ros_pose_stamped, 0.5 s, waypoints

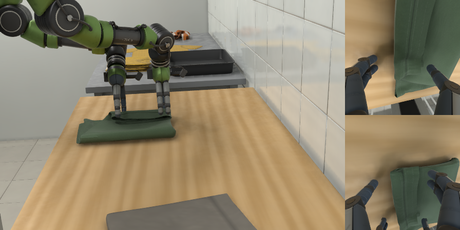R 517 20 41, -3 -26 -97, -15 -95 26, 106, tips 0 -62 145, 12 61 146, -12 61 146. L 374 50 38, -4 -26 -96, -16 -95 26, 106, tips 0 62 145, 12 -61 147, -12 -61 147. Base. Camera 253 -1423 500, 19 93 -31, 98 -21 -5
right_pose: {position: {x: 0.5169, y: 0.0199, z: 0.0405}, orientation: {x: 0.989, y: -0.075, z: -0.006, w: 0.130}}
right_gripper: {position: 0.1061}
right_thumb: {thumb_x: 0.0000, thumb_y: -0.0623, thumb_z: 0.1453}
right_index: {index_x: 0.0115, index_y: 0.0609, index_z: 0.1464}
right_middle: {middle_x: -0.0115, middle_y: 0.0609, middle_z: 0.1464}
left_pose: {position: {x: 0.3741, y: 0.0504, z: 0.0380}, orientation: {x: 0.988, y: -0.080, z: -0.010, w: 0.133}}
left_gripper: {position: 0.1057}
left_thumb: {thumb_x: 0.0000, thumb_y: 0.0619, thumb_z: 0.1455}
left_index: {index_x: 0.0115, index_y: -0.0610, index_z: 0.1468}
left_middle: {middle_x: -0.0115, middle_y: -0.0609, middle_z: 0.1465}
base: {forward: 0.0000, left: 0.0000, turn_left: 0.000}

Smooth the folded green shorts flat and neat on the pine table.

right_pose: {position: {x: 0.5119, y: 0.0108, z: 0.0382}, orientation: {x: 0.994, y: -0.075, z: -0.004, w: 0.083}}
right_thumb: {thumb_x: 0.0000, thumb_y: -0.0624, thumb_z: 0.1453}
right_index: {index_x: 0.0115, index_y: 0.0612, index_z: 0.1463}
right_middle: {middle_x: -0.0115, middle_y: 0.0612, middle_z: 0.1461}
left_pose: {position: {x: 0.3719, y: 0.0383, z: 0.0357}, orientation: {x: 0.994, y: -0.079, z: -0.005, w: 0.082}}
left_gripper: {position: 0.1058}
left_thumb: {thumb_x: 0.0000, thumb_y: 0.0618, thumb_z: 0.1453}
left_index: {index_x: 0.0115, index_y: -0.0607, index_z: 0.1461}
left_middle: {middle_x: -0.0115, middle_y: -0.0610, middle_z: 0.1464}
base: {forward: 0.0001, left: 0.0002, turn_left: 0.000}
